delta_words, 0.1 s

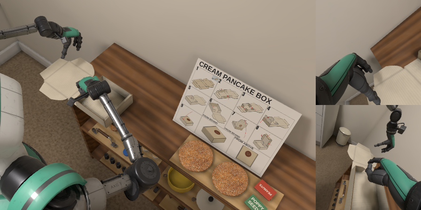R -284 1075 783, -7 99 12, -52 -14 84, 0, tips 33 78 95, 29 109 121, 5 40 64, -10 37 58, -22 38 55. L -375 1079 1058, 0 100 0, -66 0 -75, 70, tips 13 26 117, 21 -53 125, 3 -65 128, -13 -60 122, -28 -99 105. Base. Camera 1948, 0 82 57, 100 0 0

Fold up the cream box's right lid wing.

Rt500500500i500500501m500499501r500500500l500500501 L right 0 close 5t500502499i500500500m501510497r500503499l500500500 B500500500
